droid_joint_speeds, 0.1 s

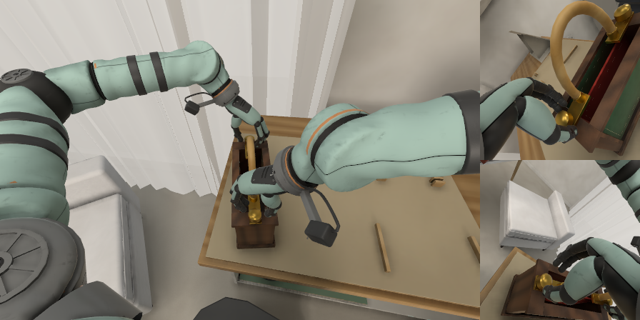R joints 118 34 -91 118 105 -38 26, 307 117 201, 0 -1 -100, -6 100 -1, 31, tips 12 18 104, 20 61 105, 6 61 105. L joints 76 76 -67 100 140 -69 -32, 489 218 166, -1 -1 -100, -12 99 -1, 31, tips 13 -17 104, 20 -61 105, 6 -61 105. Torso joints 226. Base. Head 27 42. Camera 143 40 546, 56 34 -76, 45 -89 -7

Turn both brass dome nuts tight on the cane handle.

[-0.04, -0.08, 0.03, -0.16, 0.11, -0.05, -0.13, 0.57, 0.013, -0.029, 0.000, 0.000, 0.020, 0.000, 0.000, 0.022, 0.000, 0.00, 0.00, 0.00, 0.00, 0.00, 0.00, 0.00, 0.62, 0.000, 0.000, 0.000, 0.000, 0.000, 0.000, 0.000, 0.000, 0.000, 0.000, 0.000, 0.000, 0.00, 0.00, 0.00]
